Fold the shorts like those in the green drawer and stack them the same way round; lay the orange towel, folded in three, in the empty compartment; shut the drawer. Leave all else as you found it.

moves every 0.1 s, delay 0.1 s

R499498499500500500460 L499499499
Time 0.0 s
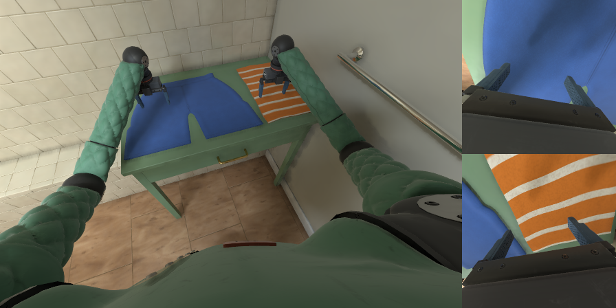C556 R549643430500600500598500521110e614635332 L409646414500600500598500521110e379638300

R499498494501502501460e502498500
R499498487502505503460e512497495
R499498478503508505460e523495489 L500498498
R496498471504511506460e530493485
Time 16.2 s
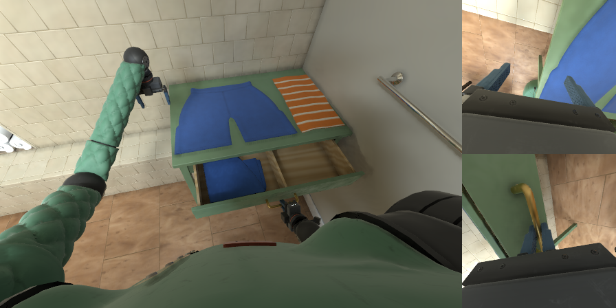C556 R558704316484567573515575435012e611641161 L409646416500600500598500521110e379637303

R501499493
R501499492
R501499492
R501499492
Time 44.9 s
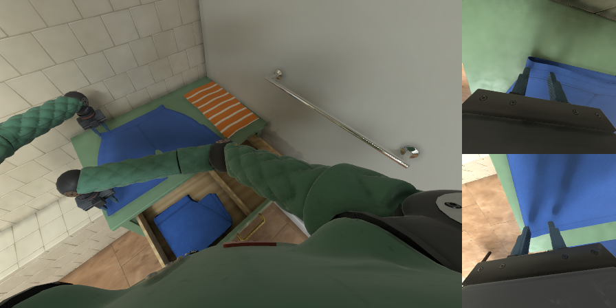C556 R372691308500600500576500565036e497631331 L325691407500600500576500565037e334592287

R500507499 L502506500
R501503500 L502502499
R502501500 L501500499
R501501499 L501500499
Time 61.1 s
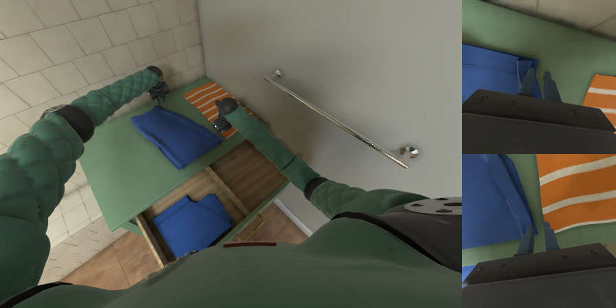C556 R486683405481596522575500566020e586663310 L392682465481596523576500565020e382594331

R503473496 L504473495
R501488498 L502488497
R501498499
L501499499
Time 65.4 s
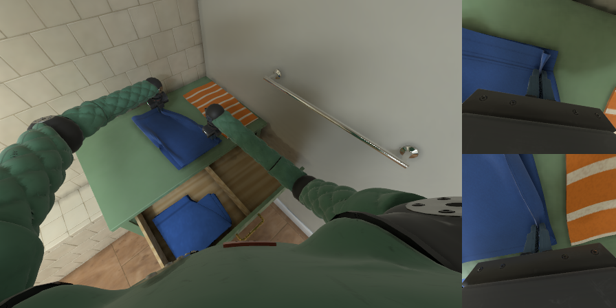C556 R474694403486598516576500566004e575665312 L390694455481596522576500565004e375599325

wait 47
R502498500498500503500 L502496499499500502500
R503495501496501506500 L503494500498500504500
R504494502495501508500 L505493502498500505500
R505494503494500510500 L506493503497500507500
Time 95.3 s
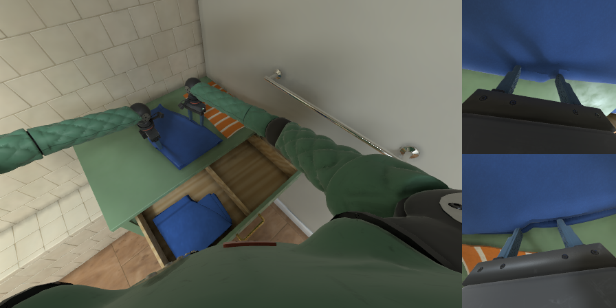C556 R449693431492599487415500553070e548627353 L401692390501600500565499424070e336591291

hold
R501500498 L501501499
R500506498 L501506499
R500508498 L501508499
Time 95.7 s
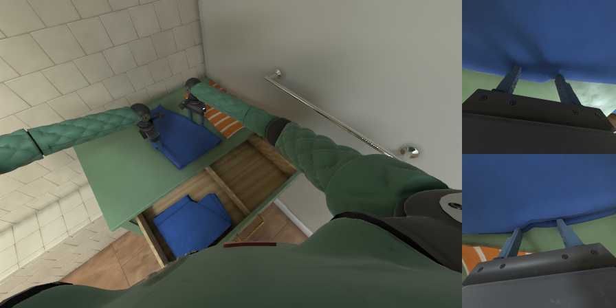C556 R449694431492599487415500553070e548627353 L401693390501600500565499424070e336592291

R500506498 L501506500
R501504498 L501503500
R501504498 L502503499
R501505498
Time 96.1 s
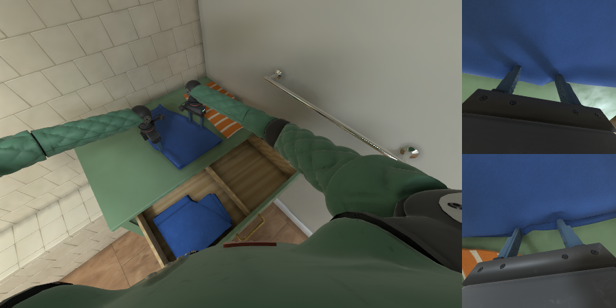C556 R448696431492599487415500553071e547628353 L401695391500600500565500424070e336593291

L501503499500500500500
hold
R501504498
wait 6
R501503498500500500490 L502503499500500500490
R501503498500500500490 L502503499500500500490
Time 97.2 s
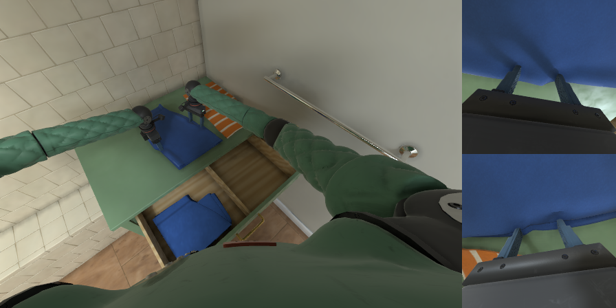C556 R448696432492599487415500553070e546628354 L401695391500600500565500424070e336593292

R501503498499500500490 L501503499499500499490
R502503498499500501490 L501503498499500499490
R502504498500500501490 L501503498500500500490
R502503498500500500490 L501502498500500500490
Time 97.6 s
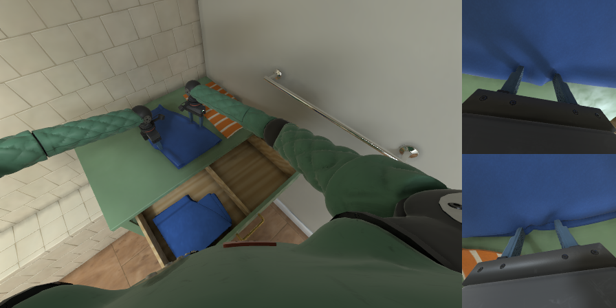C556 R448696432492599487415500553061e546628353 L401695391500600500565500424060e336593292

R502503499500500500490 L502503498499500500490
R502504499500500500490 L502503498499500500490
R502504499500501500490 L501503497500500499490
R502503498500501500490 L501503497500500499490
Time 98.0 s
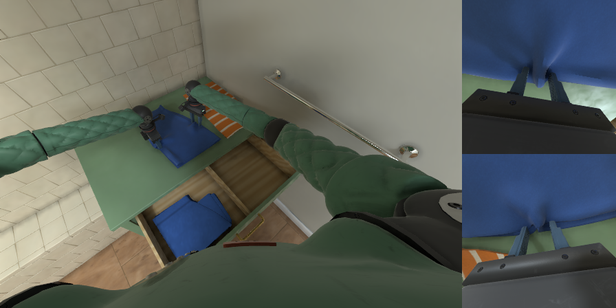C556 R448696432492599487415500553041e546628353 L401695391500600500565500424041e337593292

R502503498500500500490 L501503497499500500490
R502504499500500500490 L502503498499500500490
R502504499500500500490 L502503498499500500490
R502504498500500500490 L501503497499500500490
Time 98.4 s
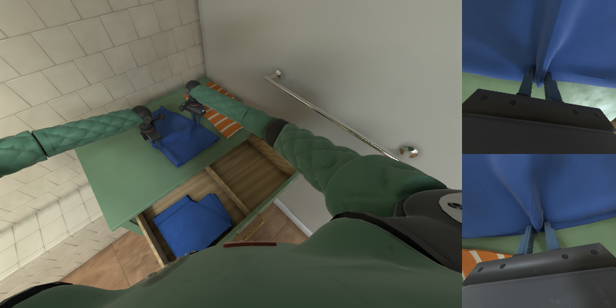C556 R448696432492599487415500553022e546628353 L401695391500600501565500424022e336593292

R502504498500500500490 L501503497499500500490
R503504499500500500494 L501503498499500500493
R503504499500500500494 L501503498500500500494
L501503498500500500494
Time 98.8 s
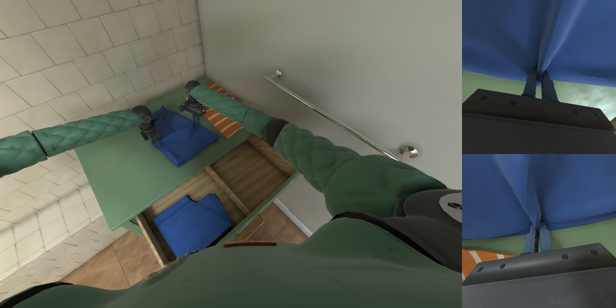C556 R448696432492599487415500553006e546628353 L401695391500600500565500424012e336593292

L501503498499500500494
L501504498499500500495
R503504499500501500490
L500503498
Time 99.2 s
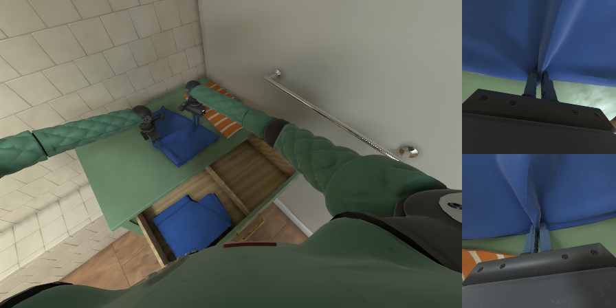C556 R448696432491599487415499553005e546628353 L401695391500600500565500424010e337594292

R503504499500500499500
hold
hold
R503505499
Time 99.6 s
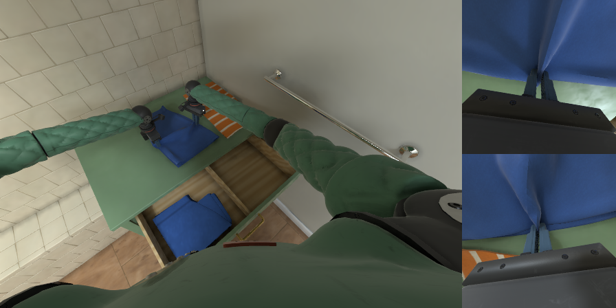C556 R448696432492599487415500553005e546628353 L401695391501600500565500424010e336594292

hold
R503504499
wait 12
R503494498502503500500 L501493498501499501500
R503485498504505501500 L500483498502499502500
R502477498505505501500 L501477498502500503500
R501473498505506501500 L501474498502500503500
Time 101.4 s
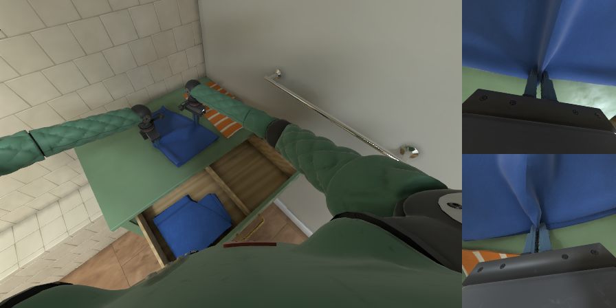C556 R449693431491599490417498556005e550629352 L401692390499600502565502424009e336592290

R502473498505506501500 L501473497503500503500
R501475498505506501500 L501475497503500503500
R501475499505506501500 L500476499502500503500e500490505
R501477500505505501500 L500477500502499502500
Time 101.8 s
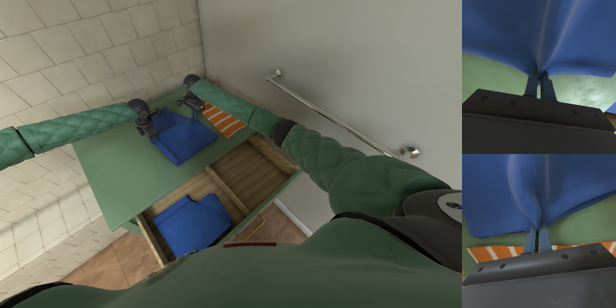C556 R448683430489599498422493563005e555629353 L401682390495600506565508425007e333588289

R501486500503503501500 L501485499
R501494499 L501494498500500501500
hold
hold
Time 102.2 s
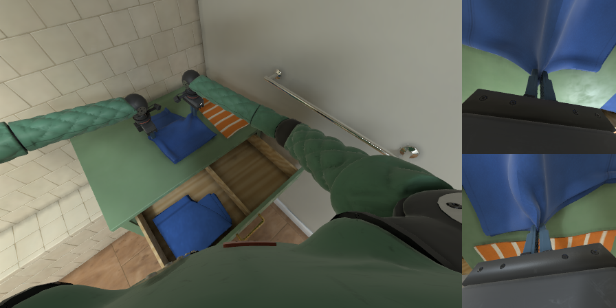C556 R448677430488599503426489566005e557628353 L401676390493599508565510425007e331584289

L501499499
hold
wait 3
Re481511491
Re473522482
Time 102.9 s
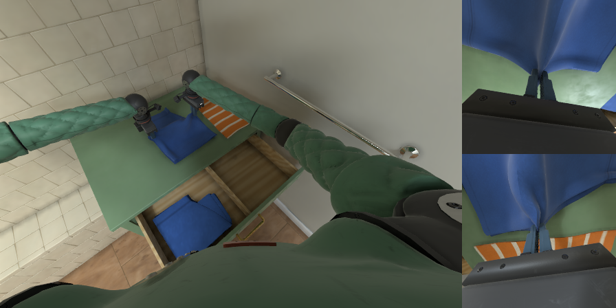C556 R448677430488599503426489566005e558628353 L401676390493599507565510425007e331584289

Re470523480
Re469520481
Re467518481
Re466516481
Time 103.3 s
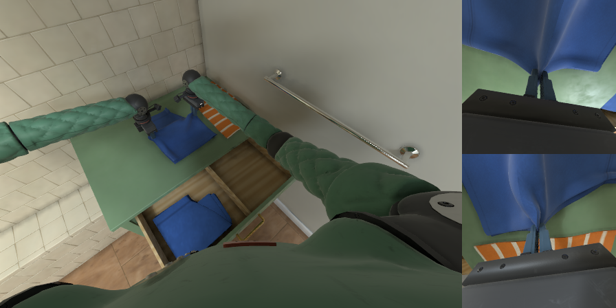C556 R448677430488599503426489566005e549639344 L401676390493599507565510425007e332584289

Re464513481
Re464510482
Re463508482
Re463506483
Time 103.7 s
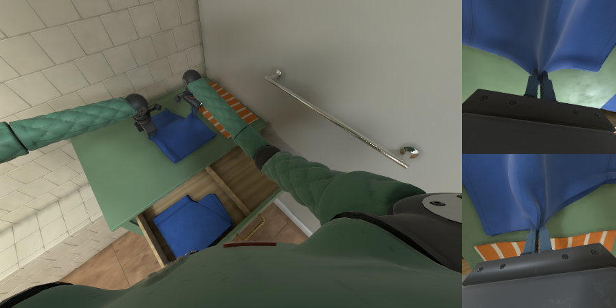C556 R449677430487599503426489566005e533649331 L401676390493599507565510425007e332584289

Re464503485
Re473499492
hold
hold
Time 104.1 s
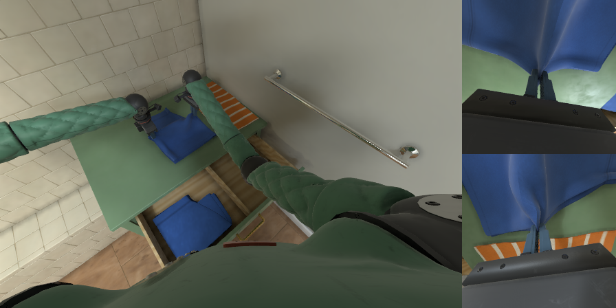C556 R449677430488599503426489566005e525651326 L401676390493599507565510425007e332584289

hold
hold
hold
R501497499 L500497499
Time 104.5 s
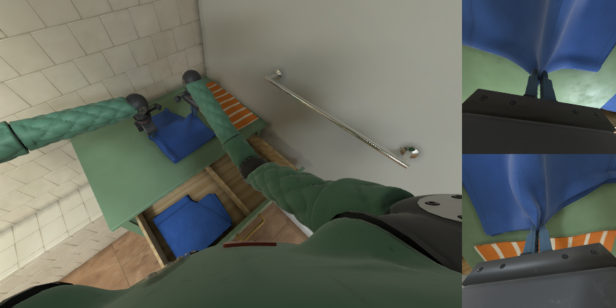C556 R449677430488599503426489566005e524651325 L401676390493599507565510425007e332584289

R501491500502501501500 L500491499501500501500
R501484500503502502500 L501484499503500502500
R501477499505503502500 L501477499504500504500
R501472499506504503500 L501472498505500505500
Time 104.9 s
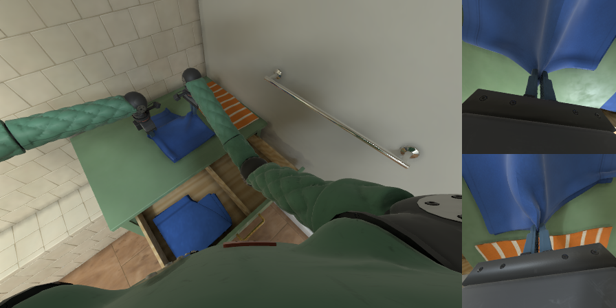C556 R449673430486599506427486567005e525651325 L401672390491599510565514425007e331583288

R501470498506504503500 L501470497505500505500
R501471497506504503500 L501471497505500505500e498490501
R501471497506504503500e495499498 L501471497505500505500e498488501
R502471497506503504500 L501471496505500505500e498489501
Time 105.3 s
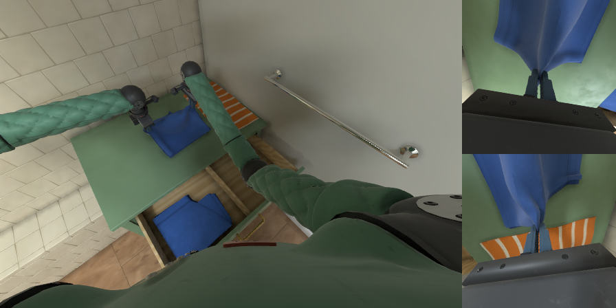C556 R448659430482597517432475569005e525653323 L401659389483597519563525427007e328577287

R501472496506503504500 L501472495505500504500e498491500
R502472495505503503500 L501473494504500504500
R501473492504502503500 L500473492503500503500
R501474490503502503500 L500474489503500503500
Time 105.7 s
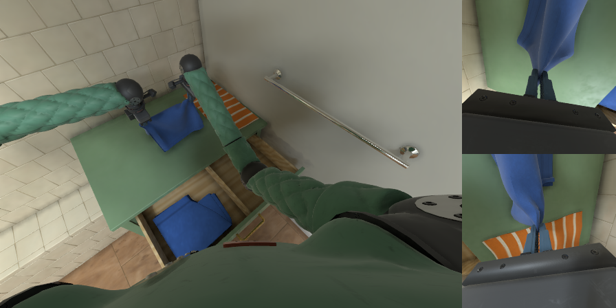C556 R448649428479595524436468570005e525654322 L401649388479595524562532428007e327573286

R500475488503502503500 L499475486503500503500
R499474486503501503500 L499475485503500503500
R499475483503501503500e493500497 L498475483503499503500
R500476482503501503500e492500496 L498476482503499503500
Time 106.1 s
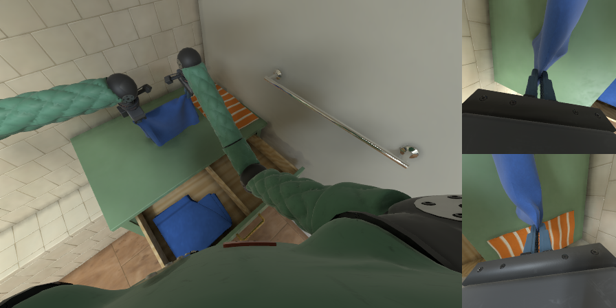C556 R447639423475592529439462569005e524655320 L400639382475592529561538430007e323569281

R500481485502501502500 L499480484502500503500
R500485488502501501500 L499484488501500502500
R501491493501501501500 L501491493501500501500
hold
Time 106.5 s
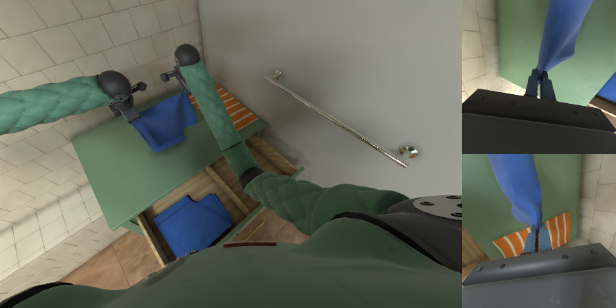C556 R447632417473591532441458569005e523657318 L399631377473591532560542431007e321566277

hold
hold
hold
hold
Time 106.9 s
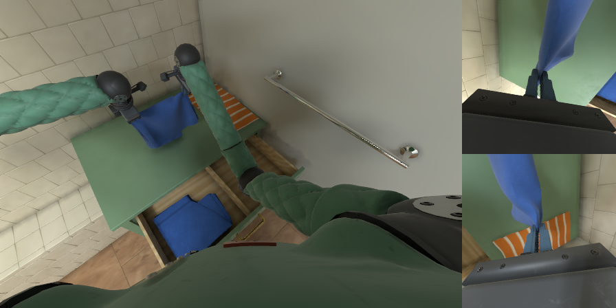C556 R447632417472591532441458569005e523657317 L399631377473591532560542432007e321566277

hold
hold
hold
hold
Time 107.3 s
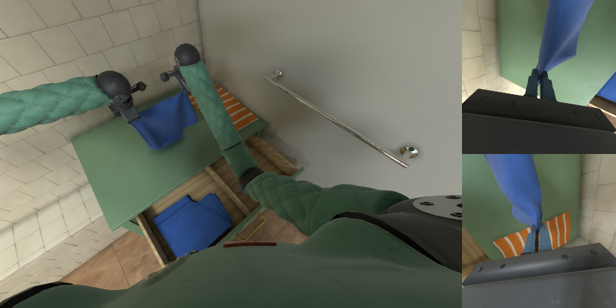C556 R447632417473591532441458569005e523657318 L399631377473591532560542432007e320566277

hold
hold
hold
hold
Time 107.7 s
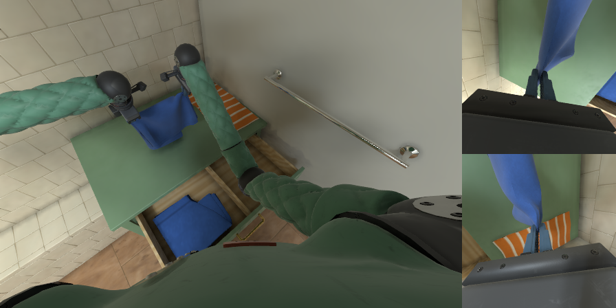C556 R447632417473591532441458569005e523657318 L399631377473591532560542432007e320566277

hold
hold
B496499500
B486497500
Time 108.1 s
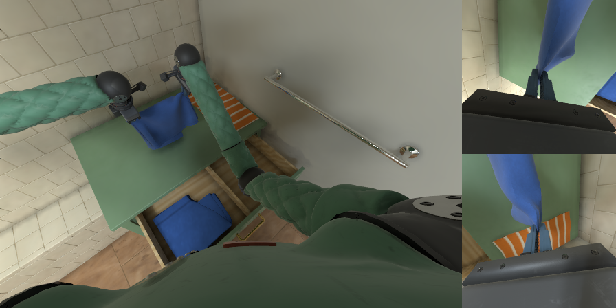C556 R447632417473591531441458569005e523657317 L399632376473591532560542432007e321566276

B472495500
B460492499
B450491498
B442491498
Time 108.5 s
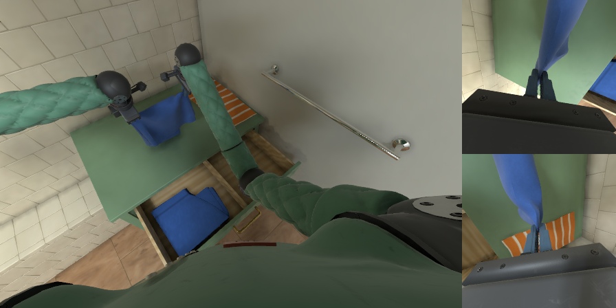C556 R449632415473591532441458569005e524657317 L401632374473591532560542431007e321565276

R503498499 B439490498
B440489499
B448489501
B457490502
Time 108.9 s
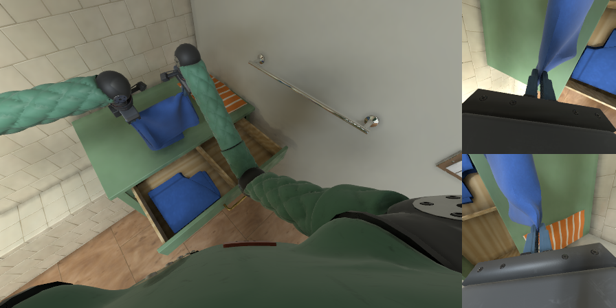C556 R447631417472591532441458569005e521657322 L399630377472590532559543432007e318566281

B469493501
B482496501
L500500502
hold
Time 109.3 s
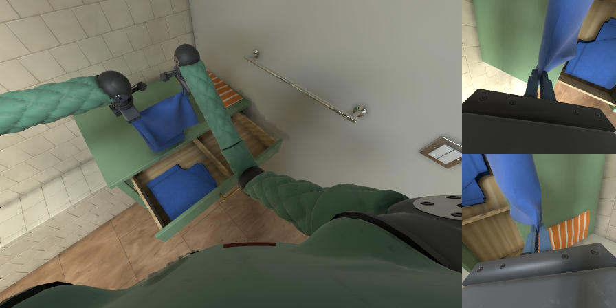C556 R446632419472591532441458569005e522656320 L399632378473591532560542432007e320566279

hold
hold
hold
hold
